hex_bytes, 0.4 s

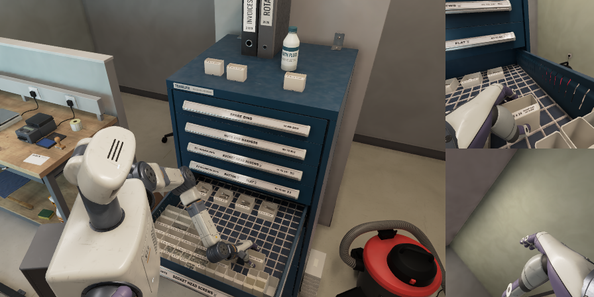R -59 276 119, 65 6 76, 74 -25 -62, 96, tips 15 -12 123, 21 106 124, 4 106 125, -13 107 122, -28 104 102. L 117 1223 822, 52 84 -12, -46 16 -87, 37, tips 15 -19 125, 21 -72 125, 4 -70 126, -13 -68 122, -28 -90 109. Base. Camera 1277, -1 60 80, 100 2 0

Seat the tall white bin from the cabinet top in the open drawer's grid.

8008008008008008000008008008008008008008008008008008008008008008008008008008008008005FA80591880D80170280D7FF70580E7FF7148037FE78D7C9800800800
